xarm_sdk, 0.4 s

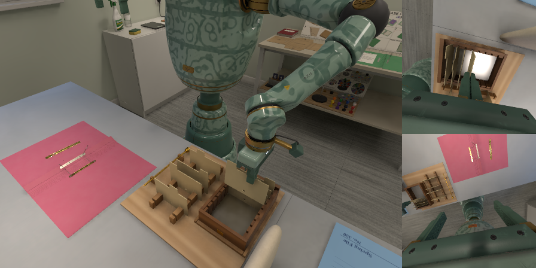R 410 -35 1269, 0 0 -100, 0 -100 0, 110. L 391 454 908, 0 0 -100, 100 5 0, 1. Base. Camera 802 623 1389, -60 -51 -62, -65 76 0
right.set_servo_cartesian([409.7, -34.7, 1269.2, 180.0, 0.0, 0.0])
right.set_gripper_position(850)
left.set_servo_cartesian([390.6, 454.3, 908.0, -179.9, -0.1, 92.8])
left.set_gripper_position(7)
base.move(0.0, 0.0, 0.0)

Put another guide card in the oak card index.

right.set_servo_cartesian([409.8, -34.7, 1269.1, 180.0, 0.1, 0.0])
left.set_servo_cartesian([390.5, 454.3, 880.2, -180.0, -0.1, 92.8])
left.set_gripper_position(3)
base.move(0.2, 0.2, 0.0)
